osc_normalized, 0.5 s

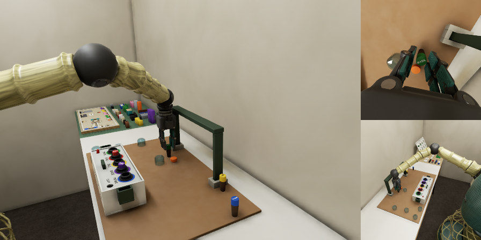R 888 -81 78, 1 -1 -100, 100 -7 1, 32. Base. Camera 435 -1068 538, 45 84 -30, 87 -48 -5

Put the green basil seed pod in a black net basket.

[0.002, 0.003, 0.105, 0.000, 0.000, 0.000, 0.64, 0.000, 0.000, 0.000]
